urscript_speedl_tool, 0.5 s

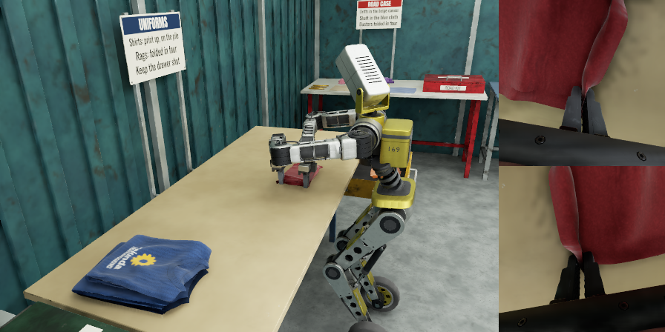R 224 787 1692, -1 100 5, 40 -4 92, 8. L 114 787 1747, 5 100 3, -39 5 -92, 4. Base. Camera 1620, -2 37 93, 100 5 0

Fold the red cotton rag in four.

speedl(in_tool([0.001, 0.011, -0.021, 0.01, 0.01, 0.00]), a=5) # right
rq_move(243) # right
speedl(in_tool([0.000, -0.008, -0.021, -0.02, 0.01, 0.01]), a=5) # left
rq_move(243) # left
set_base([0.000, 0.000, 0.000])
